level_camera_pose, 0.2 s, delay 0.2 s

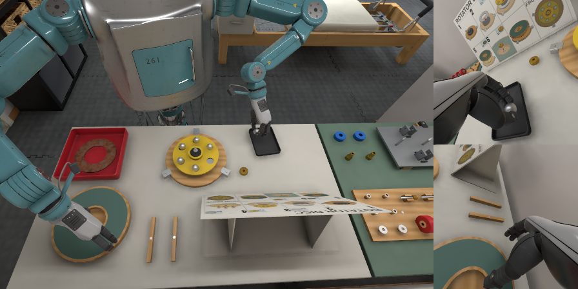R -302 647 146, -8 99 6, 79 10 -60, 89, tips 15 -5 124, 21 99 126, 4 99 125. L 180 679 528, 0 100 -1, -51 0 86, 17, tips 16 -30 124, 23 -62 126, 7 -63 126. Base. Camera 736, 3 83 56, 100 -3 0
R424662286492599506579510440089t500500500i500500500m500500500 L545670382500600499449500586017t500500500i500500500m500500500 B500500500

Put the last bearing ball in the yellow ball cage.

Rm500500501 L529666370500600500468500595002t500491497i500505499m500506498
